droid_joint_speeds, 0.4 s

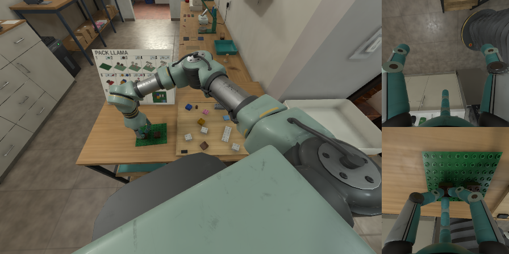R joints 86 6 -105 83 -119 88 12, 493 34 890, 0 0 -100, -76 -65 0, 11, tips 0 -12 146, 13 8 146, -12 7 147. L joints 16 110 1 121 -103 117 -99, 291 449 1166, 0 0 -100, 0 -100 0, 142, tips 0 82 147, 71 -41 147, -71 -41 147. Torso joints 414. Base. Head -27 56. Camera 89 -29 1437, 50 -25 -83, -45 -89 0

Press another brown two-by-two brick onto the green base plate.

[-0.04, -0.01, -0.02, -0.04, -0.02, -0.03, 0.00, 1.00, 0.000, 0.014, 0.000, -0.011, -0.009, 0.000, 0.014, -0.008, 0.001, 0.00, 0.00, 0.00, 0.00, 0.00, 0.00, 0.00, 0.00, 0.000, 0.000, 0.000, 0.000, 0.000, 0.000, 0.000, 0.000, 0.000, 0.000, 0.000, 0.000, 0.000, 0.00, 0.00]
